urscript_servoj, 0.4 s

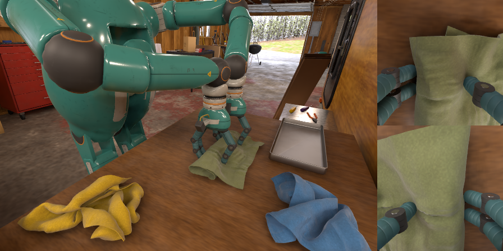R joints 74 33 -71 91 69 -84 -108, 459 -46 821, 6 0 -100, -100 -1 -6, 54, tips 0 -36 146, 12 35 147, -12 35 147. L joints 99 39 -109 94 -89 55 76, 460 85 820, 6 0 -100, 100 1 6, 52, tips 0 36 146, 12 -34 147, -12 -34 147. Torso joints 483. Base. Camera 655 -511 1138, -47 78 -41, 85 53 3
servoj([1.2951, 0.5704, -1.2470, 1.5809, 1.2063, -1.4689, -1.8927]) # right
rq_move(147) # right
set_thumb([0.000, -0.036, 0.146]) # right
set_index([0.012, 0.035, 0.147]) # right
set_middle([-0.012, 0.035, 0.147]) # right
servoj([1.7364, 0.6725, -1.8980, 1.6449, -1.5468, 0.9519, 1.3214]) # left
rq_move(149) # left
set_thumb([0.000, 0.036, 0.146]) # left
set_index([0.012, -0.034, 0.147]) # left
set_middle([-0.012, -0.034, 0.147]) # left
set_torso([0.483])
set_base([0.000, 0.000, 0.0000])

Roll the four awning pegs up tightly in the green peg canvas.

servoj([1.2953, 0.5796, -1.2503, 1.6100, 1.1845, -1.4642, -1.8702]) # right
rq_move(151) # right
set_thumb([0.000, -0.035, 0.146]) # right
set_index([0.012, 0.033, 0.147]) # right
set_middle([-0.012, 0.034, 0.147]) # right
servoj([1.7488, 0.6791, -1.9081, 1.6732, -1.5812, 0.9375, 1.3614]) # left
rq_move(150) # left
